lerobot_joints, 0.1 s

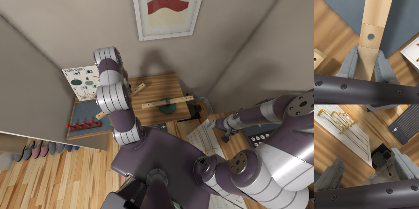R joints 10 4 27 130 2 19 -12, 326 -228 245, -1 1 -100, 0 100 1, 94. L joints 41 27 43 84 -13 30 -49, 350 454 151, -12 6 -99, 34 94 2, 36. Torso joints 815. Base. Camera 35 29 876, 43 20 -88, 42 -91 -1
{"right_j1.pos": 10.0, "right_j2.pos": 3.8, "right_j3.pos": 27.0, "right_j4.pos": 129.7, "right_j5.pos": 2.4, "right_j6.pos": 18.9, "right_j7.pos": -12.4, "right_grip.pos": 100, "left_j1.pos": 40.6, "left_j2.pos": 26.8, "left_j3.pos": 42.5, "left_j4.pos": 83.8, "left_j5.pos": -13.4, "left_j6.pos": 29.7, "left_j7.pos": -48.6, "left_grip.pos": 38, "t1.pos": 814.8, "forward.pos": 0.0, "left.pos": 0.0, "turn_left.pos": 0.0}

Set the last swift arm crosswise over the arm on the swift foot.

{"right_j1.pos": 10.1, "right_j2.pos": 3.8, "right_j3.pos": 27.0, "right_j4.pos": 129.8, "right_j5.pos": 2.6, "right_j6.pos": 18.9, "right_j7.pos": -12.7, "right_grip.pos": 100, "left_j1.pos": 32.9, "left_j2.pos": 26.5, "left_j3.pos": 41.6, "left_j4.pos": 83.1, "left_j5.pos": -9.3, "left_j6.pos": 33.5, "left_j7.pos": -35.5, "left_grip.pos": 1, "t1.pos": 814.9, "forward.pos": 0.0, "left.pos": 0.0, "turn_left.pos": 0.0}
